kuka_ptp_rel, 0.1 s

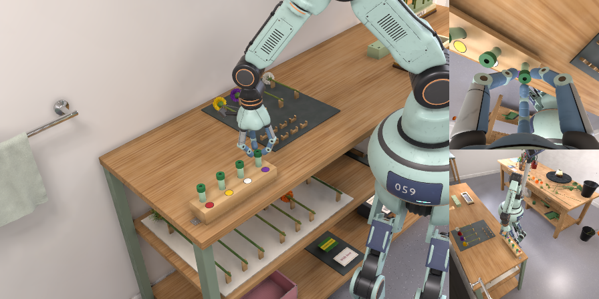R joints 67 29 111 14 38 122, 168 -422 106, 1 2 -100, -94 34 0, 26, tips 0 -21 146, 17 10 146, -19 11 146. Torso joints 273. Base. Camera 1223 197 1001, -67 -46 -59, -51 86 -10

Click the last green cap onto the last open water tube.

PTP_REL {A1 0.08, A2 -0.58, A3 -0.20, A4 -0.22, A5 0.79, A6 0.20}
GRIP(38.2)
SET_middle({middle_x 1.7, middle_y -0.7, middle_z 0.6})
